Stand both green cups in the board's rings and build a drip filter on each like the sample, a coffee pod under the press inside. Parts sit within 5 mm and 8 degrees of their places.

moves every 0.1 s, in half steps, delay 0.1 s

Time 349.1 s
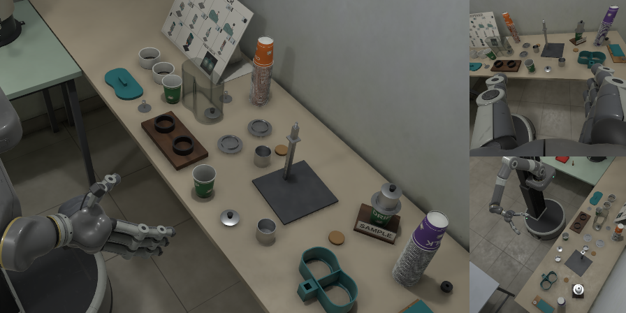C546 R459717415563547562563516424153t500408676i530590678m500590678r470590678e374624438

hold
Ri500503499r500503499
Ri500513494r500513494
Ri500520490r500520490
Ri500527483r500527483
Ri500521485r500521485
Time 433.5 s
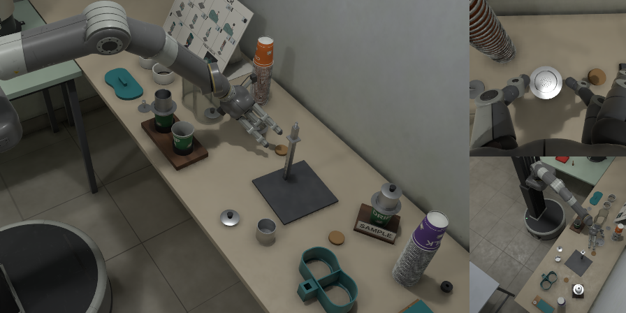C546 R535788572557577529546499411070t500452676i530625657m500546678r470625657e434669510

R502500503
hold
hold
R501512502
R501532502
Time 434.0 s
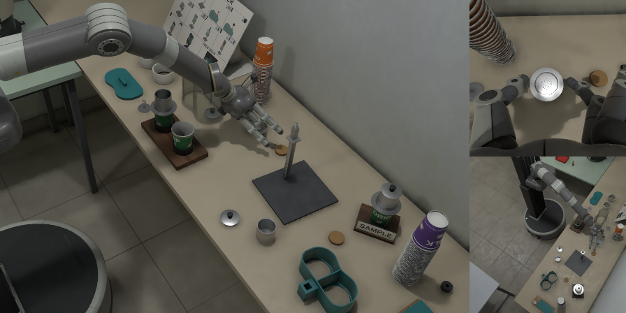C546 R535789573557577529546499411072t500451676i530625657m500546678r470625657e435670511

R501542502
R503536501
R502520499
hold
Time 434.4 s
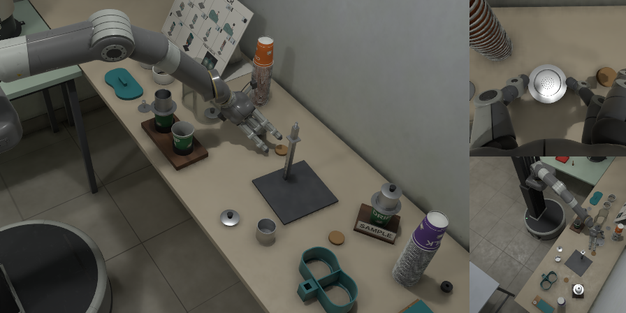C546 R535796574557577529546499411072t500451676i530625657m500546678r470625657e436676513

hold
R500500500
Rt500501500m500499500
Rt500505500m500495500
hold
Rt500500501m500495500
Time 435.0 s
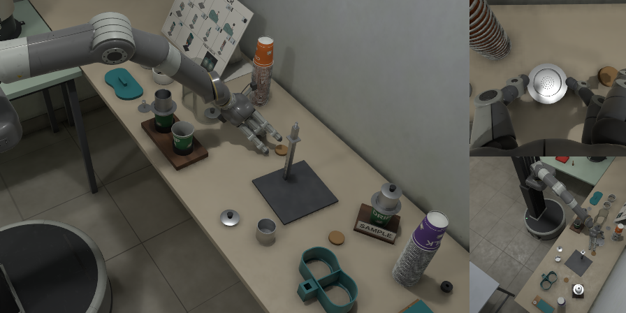C546 R536797573557576529546499411070t500452676i530625657m500545678r470625657e436677512

Rt500498500m500495500
Rm500495500
Rt500502500m500498500
Rt500506499i500497502m500495499r500498502
Ri500494505m500495499r500494505
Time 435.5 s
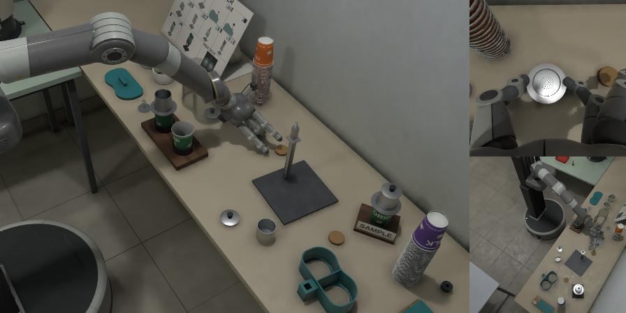C546 R536797573558576529546499411066t500452676i530625657m500541678r470625657e436677512

R499488498i500493506r500492506
R498466492i500492506r500493506
R494438482500500500500t500504500i500492506m500494499r500492506
R486420469i500493505r500492505e481424472
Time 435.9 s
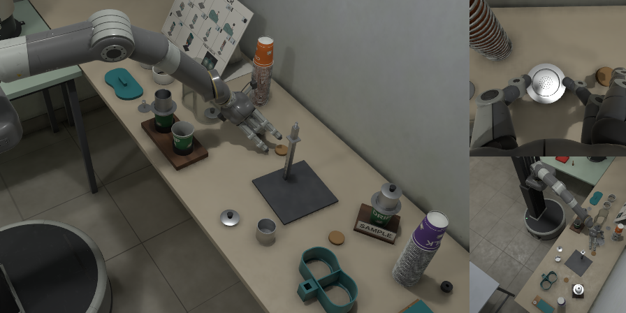C546 R535794573557576529546499411061t500456675i530617663m500539678r470617663e435674512

R472414456500498500500i500493504r500497502e479418443
R457420449501496502500i500495503r500496502e473416430
R442432443501494502500i500495503r500495503e468422421
R430442443500494500500r500495503e464430414
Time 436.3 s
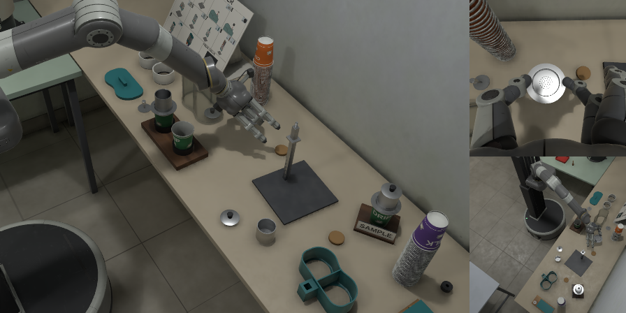C546 R530776564557576530547499412060t500456676i530608669m500539678r470611668e431657502

R420456445499494503500e464442410
R413466449499494503500e463454408
R407476455501494502500e461466409
R402484458501494502500e459474413
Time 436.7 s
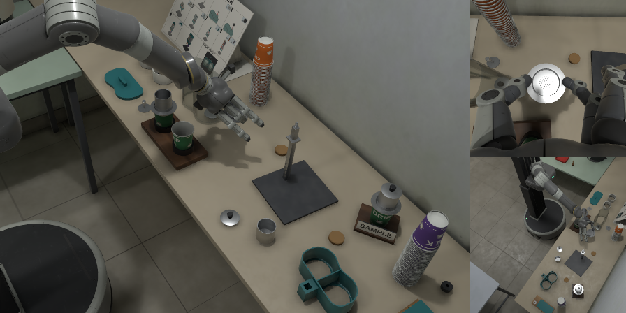C546 R514765552556577532551499414060t500456676i530605671m500539678r470606670e423644481

R402492462501494502500
R400498468501494502500
R403504473
R411510478500496500500
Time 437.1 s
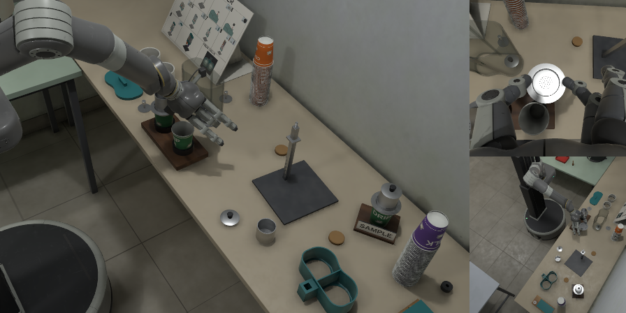C546 R492763544554577534554499416060t500456676i530605671m500539678r470606670e415640463

R426514485
R446516490501498502500e491518461
R467512496e497516474
R487506498e499506491
